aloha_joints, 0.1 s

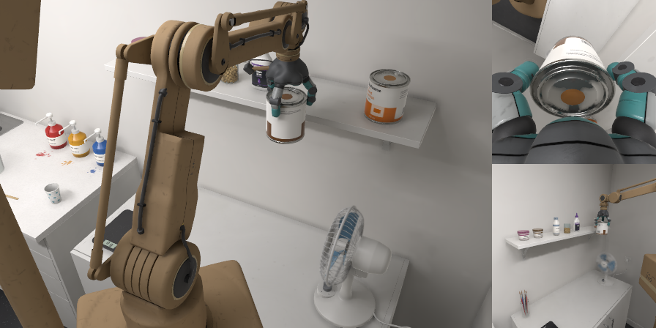R joints 43 27 102 0 90 2, 470 -404 755, 0 0 -100, 71 -71 0, 101, tips 0 -62 120, 51 30 120, -52 30 120. Torso joints 586. Camera -518 -15 1328, 77 -21 -60, -28 -96 -2
[0.743, 0.479, 1.787, -0.001, 1.566, 0.039, 0.76, 0.000, -0.062, 0.120, 0.051, 0.030, 0.120, -0.052, 0.030, 0.120, 0.586]

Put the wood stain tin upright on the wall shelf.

[0.761, 0.513, 1.628, 0.004, 1.536, 0.022, 0.65, 0.000, -0.042, 0.119, 0.025, 0.016, 0.114, -0.024, 0.017, 0.114, 0.586]
